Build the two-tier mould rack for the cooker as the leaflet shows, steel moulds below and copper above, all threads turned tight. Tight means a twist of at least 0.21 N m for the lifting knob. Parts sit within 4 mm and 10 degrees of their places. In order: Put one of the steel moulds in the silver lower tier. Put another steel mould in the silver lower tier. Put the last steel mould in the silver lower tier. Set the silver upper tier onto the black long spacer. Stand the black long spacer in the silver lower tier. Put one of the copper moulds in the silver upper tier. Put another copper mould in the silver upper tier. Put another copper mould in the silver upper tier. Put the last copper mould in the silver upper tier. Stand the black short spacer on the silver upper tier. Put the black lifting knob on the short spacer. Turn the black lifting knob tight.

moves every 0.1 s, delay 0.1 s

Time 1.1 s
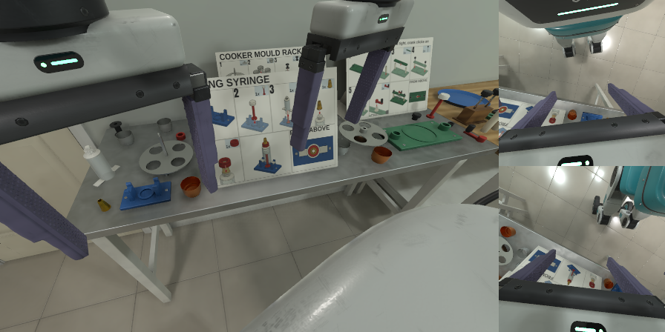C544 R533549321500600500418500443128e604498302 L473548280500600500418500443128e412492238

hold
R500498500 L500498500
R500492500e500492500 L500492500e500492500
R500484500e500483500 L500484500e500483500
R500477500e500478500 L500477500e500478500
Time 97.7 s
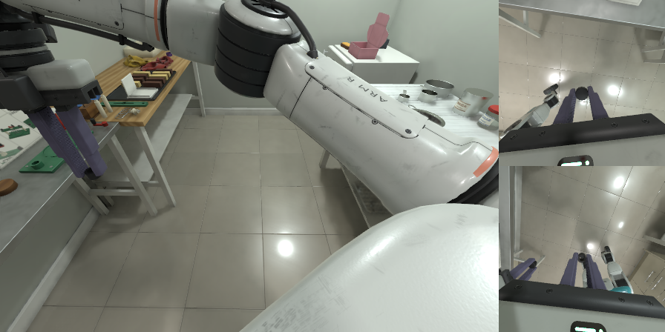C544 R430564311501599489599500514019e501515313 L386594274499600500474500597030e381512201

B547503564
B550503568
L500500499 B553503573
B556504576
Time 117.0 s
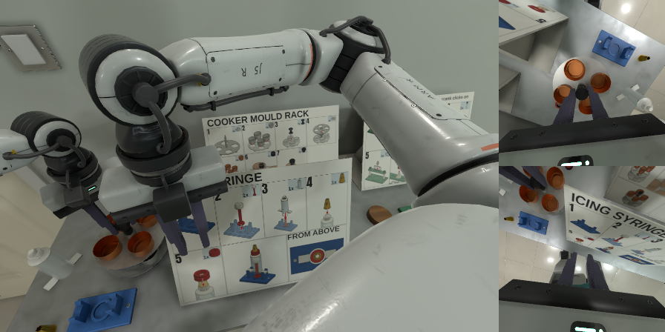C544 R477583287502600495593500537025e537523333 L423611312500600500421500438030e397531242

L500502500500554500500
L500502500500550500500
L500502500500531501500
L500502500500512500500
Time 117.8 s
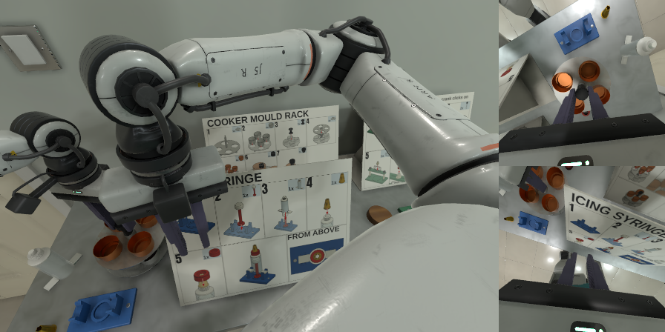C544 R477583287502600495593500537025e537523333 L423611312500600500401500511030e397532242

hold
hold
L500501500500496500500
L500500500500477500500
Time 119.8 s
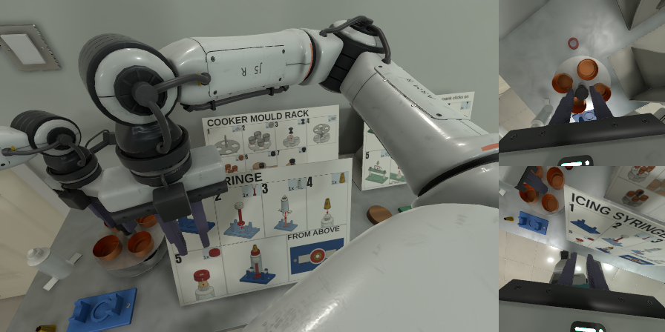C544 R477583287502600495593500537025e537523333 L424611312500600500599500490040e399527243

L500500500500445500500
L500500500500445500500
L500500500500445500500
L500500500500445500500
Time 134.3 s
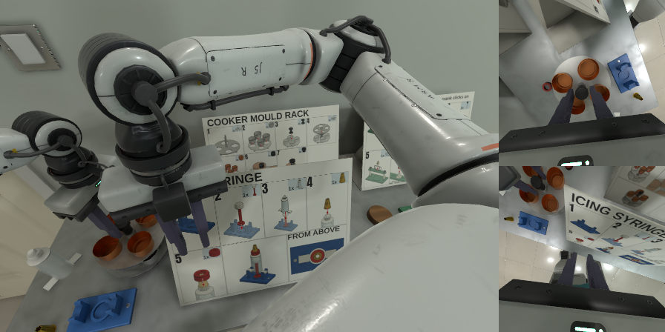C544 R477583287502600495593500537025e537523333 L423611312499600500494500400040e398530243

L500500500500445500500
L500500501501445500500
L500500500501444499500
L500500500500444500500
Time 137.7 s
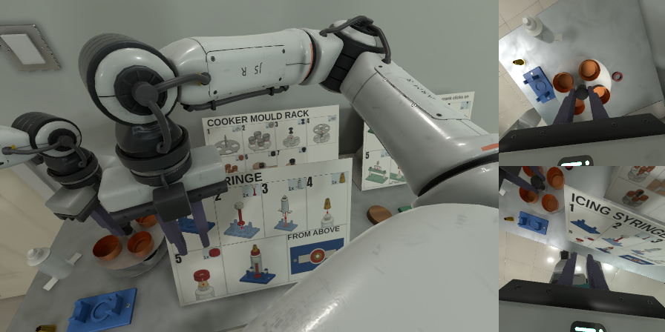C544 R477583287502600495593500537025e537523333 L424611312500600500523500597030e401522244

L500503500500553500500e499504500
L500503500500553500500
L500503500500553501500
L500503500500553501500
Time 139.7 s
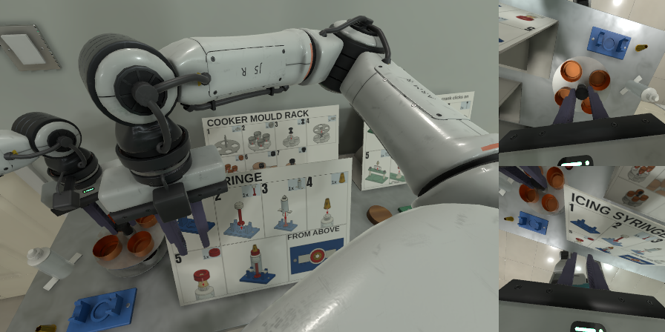C544 R477583287502600495593500537025e537523333 L423612312500600500412500452030e398531243

L500503500500553500500
L500503500500541500500
L500503500500520500500
hold
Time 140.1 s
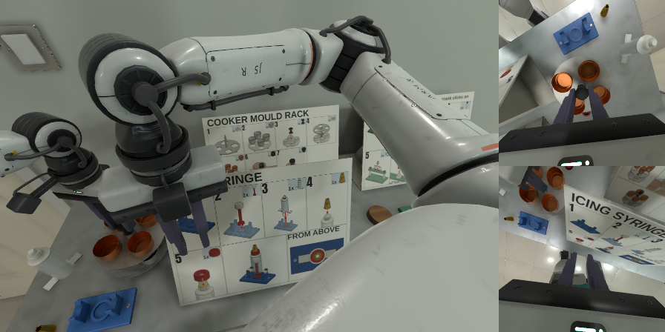C544 R477583287502600495593500537025e537523333 L423612312500600500401500516030e397533242

hold
L500503500500500500510
hold
hold
hold
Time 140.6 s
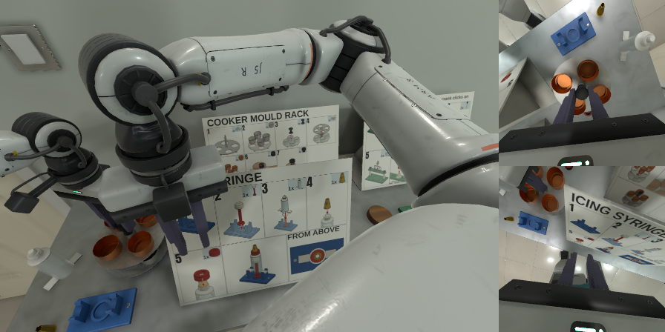C544 R477583287502600495593500537025e537523333 L423612312500600500402500519036e397533242

L500501500500495500500
L500499500500476500500
L500498500500456500500
L500499500500447500500e501492500
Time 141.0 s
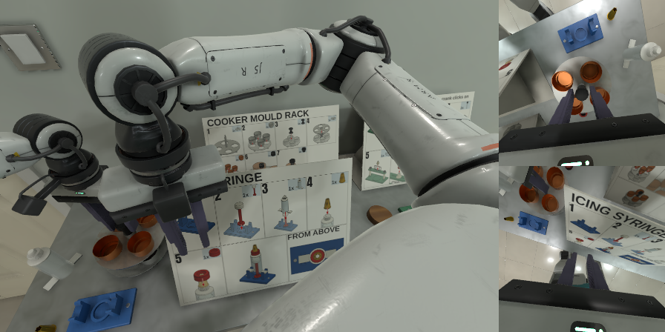C544 R477583287502600495593500537025e537523333 L423612312500600500400500494040e397533242

L500499500500446500500
L500499500500445500500
L500499500500445500500
L500500500500445500500
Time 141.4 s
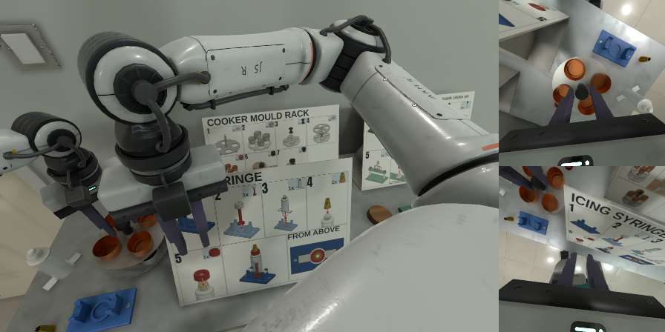C544 R477582287502600495593500537025e537523333 L423612312500600500436500423040e398530243

L500499500500445500500
L500499500500445500500
L500500500501445500500
L500500500501445500500
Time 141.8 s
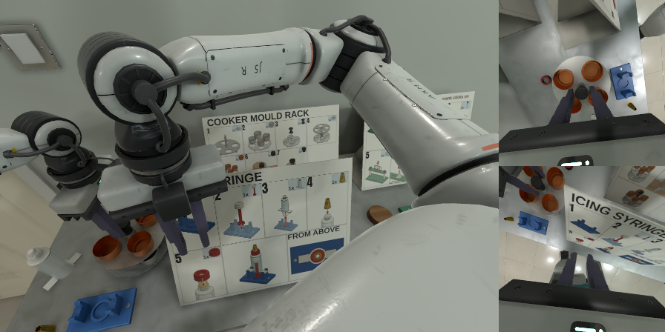C544 R477582287502600495593500537025e537523333 L423611312500600500514500401040e398529243

L500500500500445500500
L500500500500445500500
L500500500500445500500e502493501
L500500500500445500500
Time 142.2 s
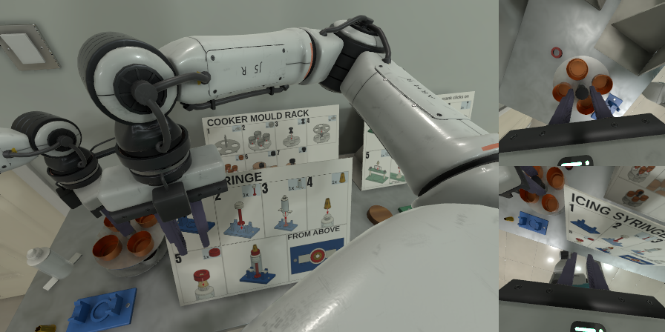C544 R477582287502600495593500537025e537523333 L423611312500600500582500443040e398528243

L500500500501445500500
L500500500501445500500
L500500500500445500500
L501500500500445500500
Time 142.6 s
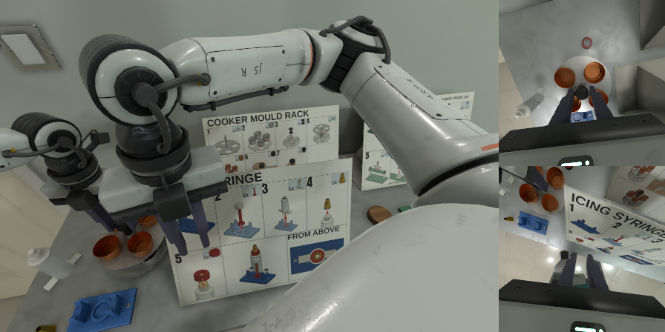C544 R477583287502600495593500537025e537523333 L423612312500600500597500523040e399526243

L500500500500447500500e503492501
L500500500500459500500
L500500500500473500500
L500500500500486500500
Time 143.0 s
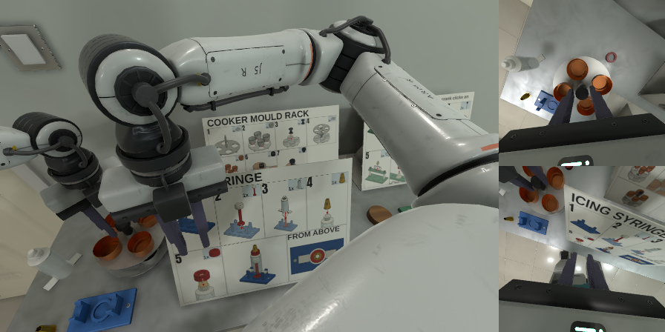C544 R477583287502600495593500537025e537523333 L424612312500600500561500579040e400523244

hold
hold
L500500500500501500481
hold
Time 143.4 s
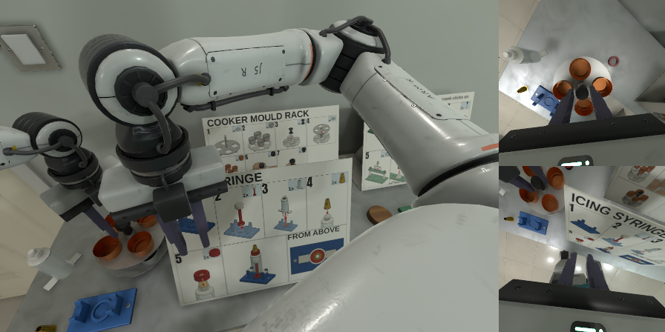C544 R477583287502600495593500537025e537523333 L423612312500600500554500584040e400523244

hold
hold
hold
hold
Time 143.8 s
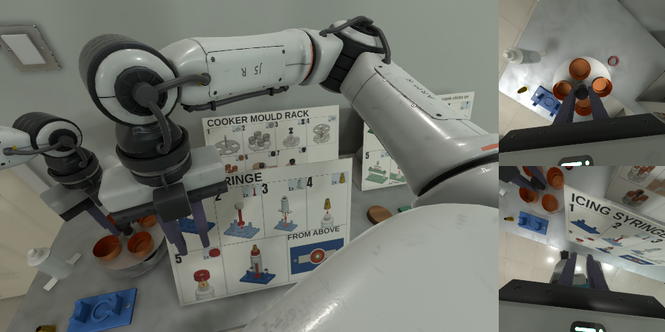C544 R477583287502600495593500537025e537523333 L423612312500600500555500584030e400523244

L500500500500503500500
L500501500500521500500
L500501500500541500500
L500501500500551500500
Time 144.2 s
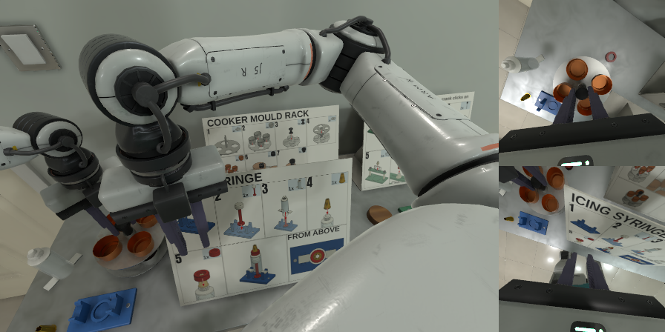C544 R477583287502600495593500537025e537523333 L423612312500600500572500570030e400524244

L500502500500552500500
L500502500500552500500
L500503500500552500500
L500503500500552500500
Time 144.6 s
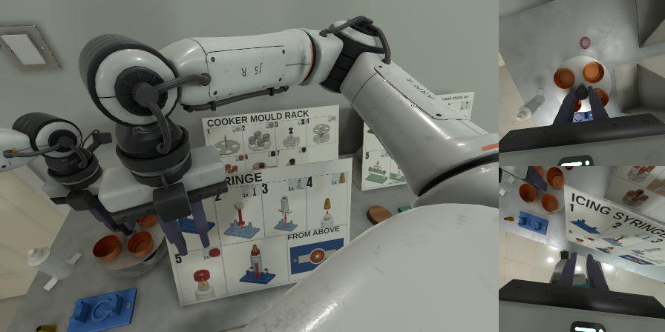C544 R477583287502600495593500537025e537523333 L423612312500600500600500499030e399526243

L500503500500552500500
L500504500499552500500e501502501
L500504500499552500500
L500505500500552500500
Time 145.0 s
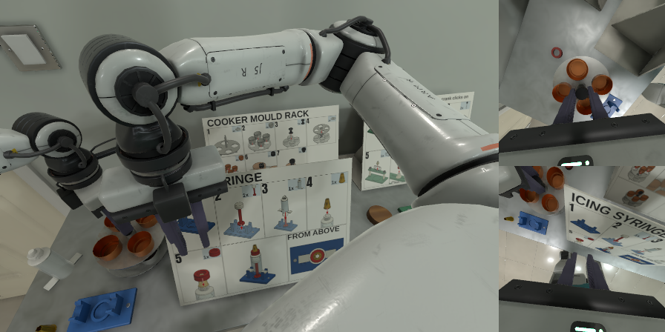C544 R477583287502600495593500537025e537523333 L423612312500600500570500429030e398528243

L500505500500552500500
L500505500500552500500
L500506500500552500500
L500506500500552500500
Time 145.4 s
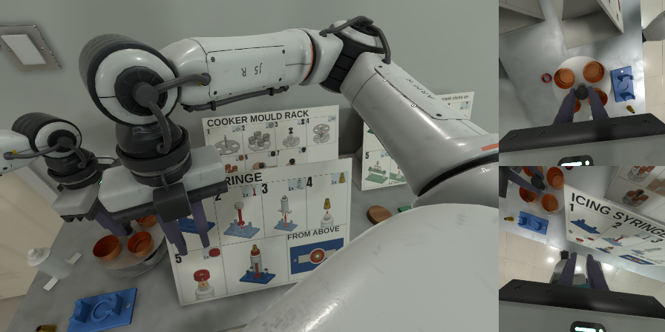C544 R477583287502600495593500537025e537523333 L423612312500600500500500400030e398530243

L500506500500552500500
L500506500500553501500
L500506500500550501500
L500506499499532500500
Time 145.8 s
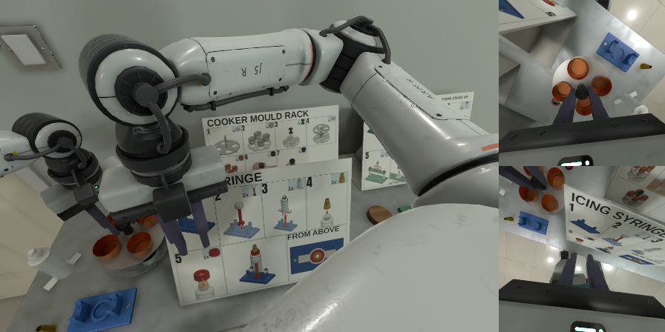C544 R477583287502600495593500537025e537523333 L423612312499600501430500428030e397531243

L500506498
L500506499499503500500
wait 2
L500503499
L500501499499501500515
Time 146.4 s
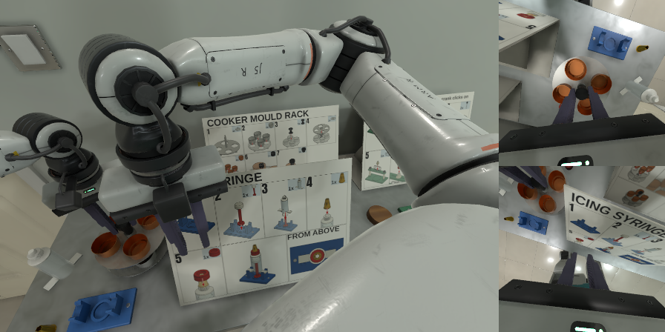C544 R477583287502600495593500537025e537523333 L423612312500600501418500442030e397532243

L500500499
hold
hold
L500498500
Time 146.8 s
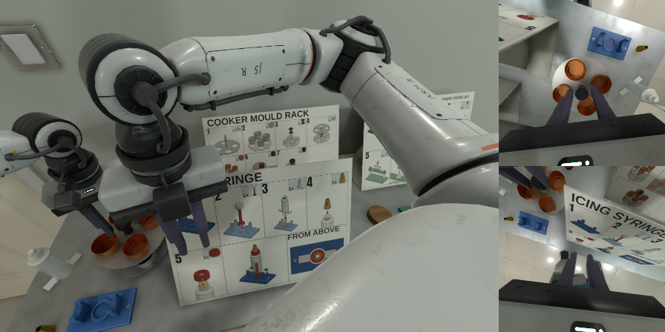C544 R477583287502600495593500537025e537523333 L424612312500600500418500443045e398532242

L500487500e500489498
L500475499
L496464491
L493460482
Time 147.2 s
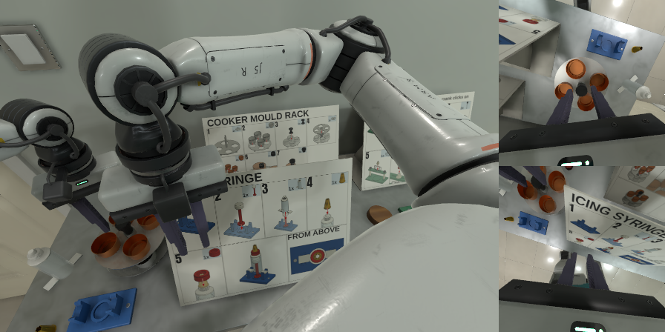C544 R477583287502600495593500537025e537523333 L423604311500600500418500443045e398528242

L489462473
L488469467
L489478470
L492487478
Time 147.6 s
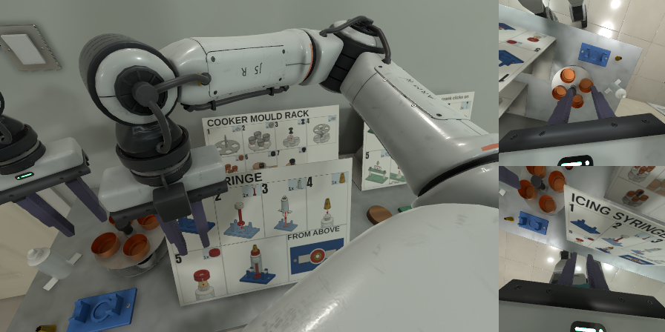C544 R477583287502600495593500537025e537523333 L419589299499600501418500443045e391520231

L496494489
L498498496
hold
hold
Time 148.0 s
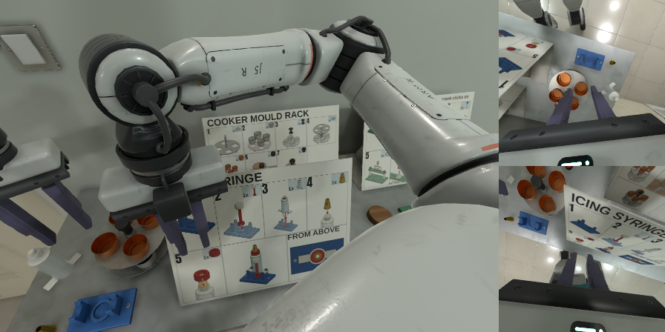C544 R477583287502600495593500537025e537523333 L417587295500600500418500443045e388518226

hold
hold
hold
hold
